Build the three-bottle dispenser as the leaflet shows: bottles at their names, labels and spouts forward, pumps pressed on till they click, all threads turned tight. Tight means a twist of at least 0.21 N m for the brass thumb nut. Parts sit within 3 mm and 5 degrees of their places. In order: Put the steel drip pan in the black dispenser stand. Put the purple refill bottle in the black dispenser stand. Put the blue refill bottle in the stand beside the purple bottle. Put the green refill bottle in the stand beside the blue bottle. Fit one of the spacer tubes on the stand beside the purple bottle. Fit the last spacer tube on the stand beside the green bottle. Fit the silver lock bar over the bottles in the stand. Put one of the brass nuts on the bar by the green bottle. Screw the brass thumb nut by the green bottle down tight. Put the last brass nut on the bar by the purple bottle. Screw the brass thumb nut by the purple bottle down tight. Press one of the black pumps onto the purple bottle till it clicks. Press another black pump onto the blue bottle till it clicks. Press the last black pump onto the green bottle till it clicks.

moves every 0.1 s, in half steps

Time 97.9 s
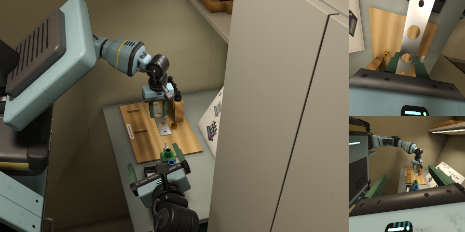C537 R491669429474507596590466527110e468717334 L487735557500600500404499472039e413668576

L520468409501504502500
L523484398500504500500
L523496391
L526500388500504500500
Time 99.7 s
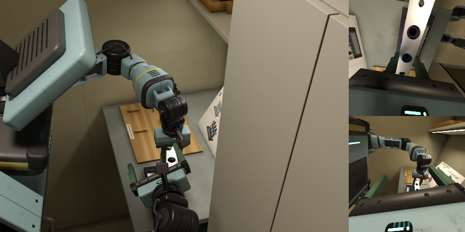C537 R491669429474507596590466527110e468717334 L502734494499600499402499479039e452668552

L500504500502500499500
L500508500
L500510500
L500512500
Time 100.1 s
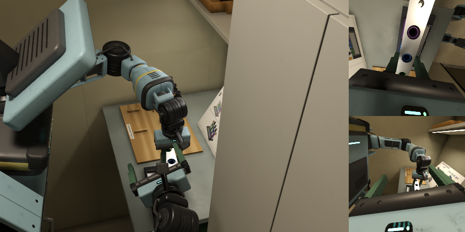C537 R491669429474507596590466527110e468717334 L502736494500600500402500479039e452669551

L500510500
L500510500
L500510500
L500510500
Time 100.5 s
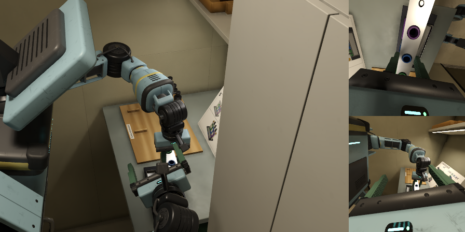C537 R491669429474507596590466527110e468717334 L502739494500600500402500479039e452670551

L500510500
L500512500
L500512500
L500510500
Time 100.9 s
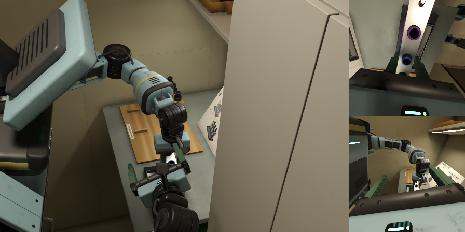C537 R491669429474507596590466527110e468717334 L502741494500600500402500479039e452671551

L500508500
hold
L500502500
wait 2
L500502500500500500513
